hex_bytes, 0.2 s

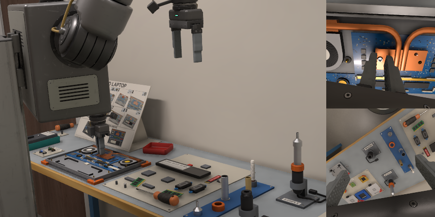R 54 166 1310, 0 100 0, -39 0 92, 110. L -298 622 1964, 0 100 0, 53 0 -85, 14. Base. Camera 1457, -1 23 97, 100 6 0

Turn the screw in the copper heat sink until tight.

8008008008008008000008037FD8048027FE5A6E05800800800
